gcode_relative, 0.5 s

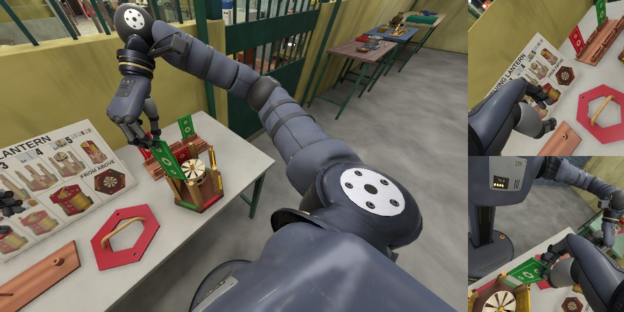R 436 -89 341, -11 -3 -99, -50 87 3, 0, tips 15 39 124, 24 54 125, 6 54 125, -10 43 56, -22 42 51. L 500 220 272, -1 0 -100, -94 34 0, 24, tips 15 -27 124, 23 -66 126, 6 -66 125, -10 -40 66, -22 -39 59. Base. Camera 109 -52 594, 49 -44 -75, -66 -75 0

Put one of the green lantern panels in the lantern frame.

T1 G91 G1 X2.3 Y1.3 Z-14.6 A0.0 B0.0 C0.0 S0.3
T1 M100 (thumb) -1.0 -0.1 -0.7
T1 M100 (middle) -0.6 -0.4 -1.0
